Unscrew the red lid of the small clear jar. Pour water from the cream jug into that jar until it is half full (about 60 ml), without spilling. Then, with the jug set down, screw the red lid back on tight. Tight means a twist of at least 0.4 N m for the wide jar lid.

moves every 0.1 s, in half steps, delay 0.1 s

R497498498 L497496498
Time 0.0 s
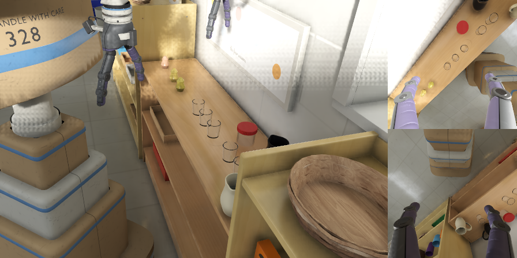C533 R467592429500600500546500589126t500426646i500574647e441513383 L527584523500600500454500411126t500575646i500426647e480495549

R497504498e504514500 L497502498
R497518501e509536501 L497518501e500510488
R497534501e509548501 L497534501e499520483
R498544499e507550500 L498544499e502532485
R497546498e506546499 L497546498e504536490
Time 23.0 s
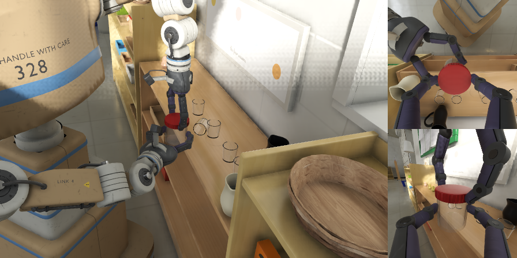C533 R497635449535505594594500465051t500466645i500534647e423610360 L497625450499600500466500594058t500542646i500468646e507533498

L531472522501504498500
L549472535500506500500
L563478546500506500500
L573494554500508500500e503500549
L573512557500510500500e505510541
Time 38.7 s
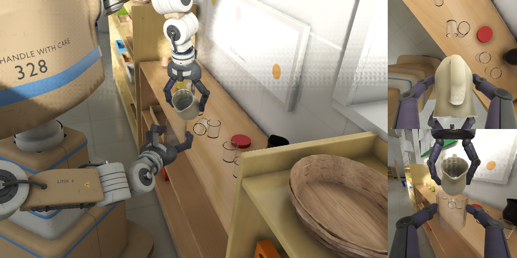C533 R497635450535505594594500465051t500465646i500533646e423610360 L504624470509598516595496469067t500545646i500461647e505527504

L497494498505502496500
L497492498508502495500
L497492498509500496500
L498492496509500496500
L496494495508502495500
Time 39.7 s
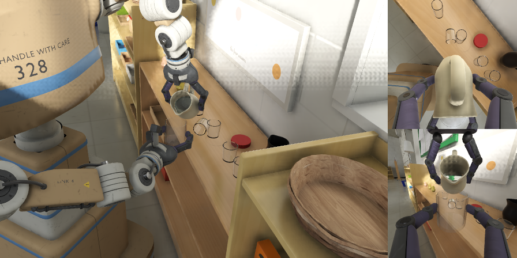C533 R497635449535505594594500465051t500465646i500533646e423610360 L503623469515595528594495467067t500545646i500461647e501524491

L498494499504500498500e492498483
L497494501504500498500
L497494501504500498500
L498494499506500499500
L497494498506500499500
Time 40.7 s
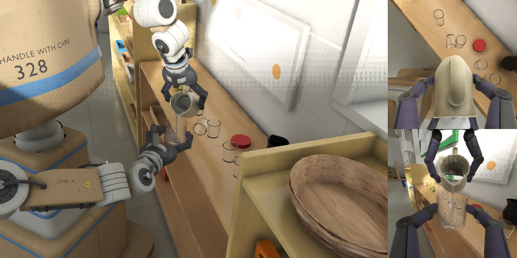C533 R497635450535505594594500465051t500465646i500533646e423610360 L503623468518591537594495467067t500545646i500461647e497524484

L497494498505500496500e485494482
L498494499504500498500e483490482
L497492501504500498500e484492483
L497492501506500499500e489498484
L498494499506500499500e492504486
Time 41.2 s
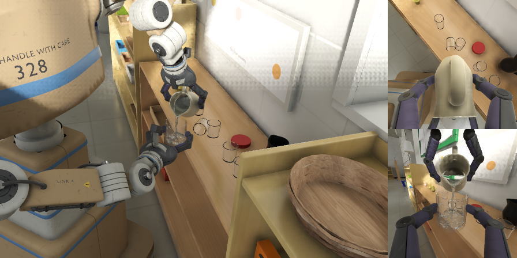C533 R497635449535505594594500465051t500465646i500533646e423610360 L503622468520589541594494466067t500545646i500461647e493522479

L498494499504500498500e494504487
L497494501504500498500e495502490
L496494500504500498500e492504486
L497494498506500499500e492504486
L498492499506500499500e492504486
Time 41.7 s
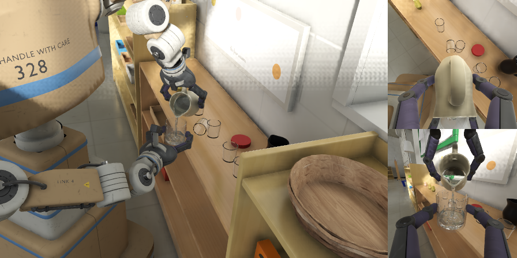C533 R497636450535505594594500465051t500465646i500533646e423610360 L503621468522587545594494466067t500545646i500461647e491523476

L497494501504500498500e494504487
L497494501504500498500e494506487
L498492499506500499500e492504486
Le491504488
L496494500504500498500
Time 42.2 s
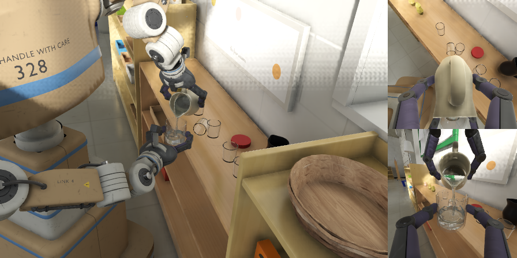C533 R497635449535505594594500465051t500465646i500533646e423610360 L503620468522584549594495466067t500545646i500461647e489523473

hold
L497494501
hold
hold
hold
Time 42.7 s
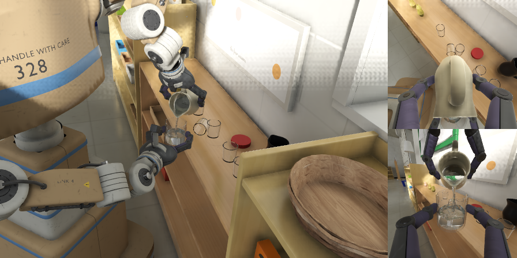C533 R497635449535505594594500465051t500465646i500533646e423610360 L503620468523583550594494466067t500545646i500461647e488524471

hold
hold
hold
hold
hold
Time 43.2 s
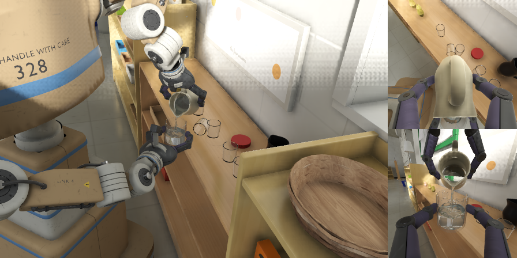C533 R497635449535505594594500465051t500465646i500533646e423610360 L503620468523583550594494466067t500545646i500461647e488523471

hold
hold
hold
hold
hold
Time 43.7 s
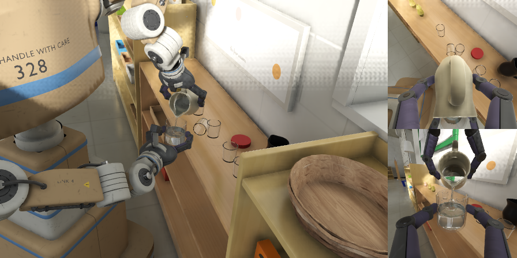C533 R497635449535505594594500465051t500465646i500533646e423610360 L503620468523583550594494466067t500545646i500461647e488523471

hold
hold
hold
L499498502497500501500
L499498502494500501500
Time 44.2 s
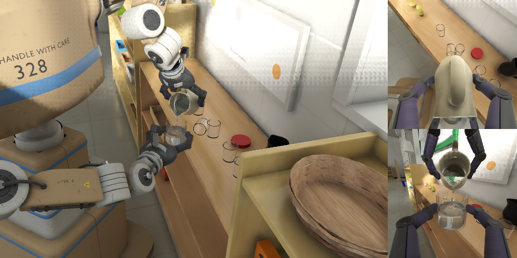C533 R497635449535505594594500465051t500465646i500533646e423610360 L503620468523583550594494466067t500545646i500461647e488523471

L499500502491500504500
L498502503485500505500
L499502506481500507500
L500502507478500510500
L500504507473500509500
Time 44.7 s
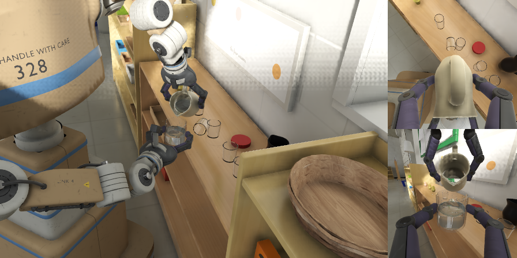C533 R497635449535505594594500465051t500465646i500533646e423610360 L503622468519589541594495466067t500545646i500461647e493522480

L500504507470500510500
L501502510469500512500
L501500510467500512500
L503498511467500512500e531528613
L502498513467500512500
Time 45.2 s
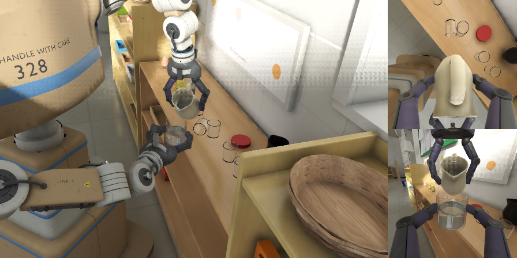C533 R497635450535505594594500465051t500465646i500533646e423610360 L504624470508599510595496468067t500545646i500461647e502522504

L502498515468500511500
L502496513465500511500e503546614
L503494511465500511500e495558612
L503494514467498512500e485560605
L504492512467498512500e474552592
